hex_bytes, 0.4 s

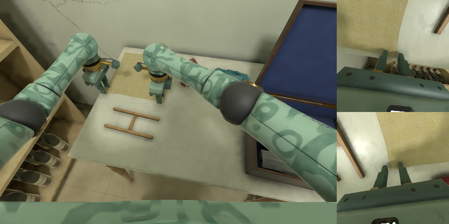R -33 542 409, 0 100 0, 22 0 98, 27. L -276 542 460, 0 100 0, -22 0 -98, 27. Base. Head 0 58. Camera 566, 0 85 53, 100 0 0

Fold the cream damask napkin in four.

7E881288C800800800C0880080B886800800800C18800800800800800
